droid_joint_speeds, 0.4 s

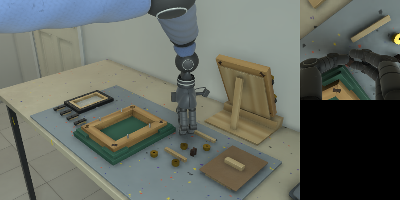R joints 97 34 -122 80 -63 10 -98, 883 -310 25, 0 0 -100, -58 -82 0, 0, tips 0 -13 158, 15 7 159, -15 12 160. Torso joints 724. Base. Camera 154 -921 614, 61 66 -44, 73 -68 -1

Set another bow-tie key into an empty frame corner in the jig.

[0.15, -0.08, 0.09, 0.19, -0.14, 0.04, 0.00, 1.00, 0.000, -0.002, 0.000, 0.000, 0.000, 0.000, 0.000, 0.000, 0.000, 0.000, 0.000, 0.000, 0.002]
